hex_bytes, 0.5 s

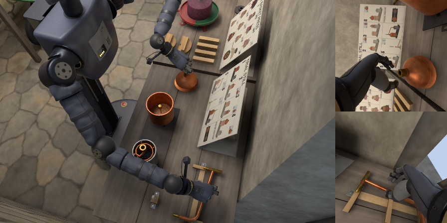R 110 1148 243, 22 94 24, 92 -12 -37, 32, tips 15 24 125, 24 70 125, 7 70 125, -10 40 66, -22 39 60. L 38 1070 846, 45 83 32, -58 0 81, 41, tips 15 -18 124, 23 -75 126, 6 -75 125, -10 -41 66, -21 -40 59. Base. Camera 1217, -5 88 48, 100 6 0

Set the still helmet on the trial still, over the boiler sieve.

800800800800800800AAE8008008008008008008008008008008008008008008008ED7F595C800800800917800800800800800800800800800800800800800800800800800800
